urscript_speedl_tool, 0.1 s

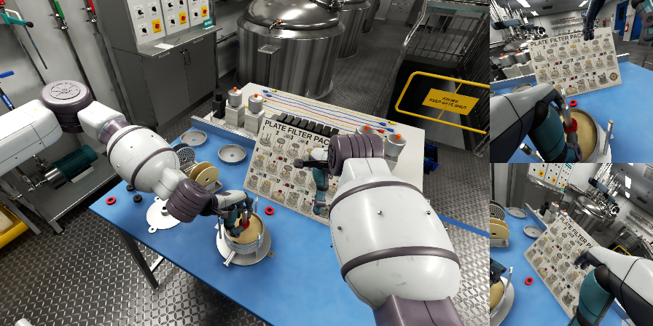R 213 523 469, 1 100 0, 14 0 99, 119, tips 21 -28 143, 30 144 145, 6 144 146. L 15 675 438, 34 93 -15, -42 0 -91, 18, tips 25 -31 133, 25 -84 136, 9 -55 83. Base. Camera 773, 2 68 73, 100 -2 0

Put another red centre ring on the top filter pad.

speedl(in_tool([0.000, 0.000, 0.000, 0.00, 0.00, 0.00]), a=5) # right
rq_move(0) # right
set_thumb([0.000, 0.000, 0.000]) # right
set_index([0.000, 0.000, 0.000]) # right
set_middle([0.000, 0.000, 0.000]) # right
speedl(in_tool([0.072, -0.011, -0.212, 0.00, 0.00, 0.00]), a=5) # left
rq_move(209) # left
set_thumb([0.000, 0.000, 0.000]) # left
set_index([0.000, -0.014, -0.001]) # left
set_middle([0.000, 0.000, 0.000]) # left
set_base([0.000, 0.000, 0.00])
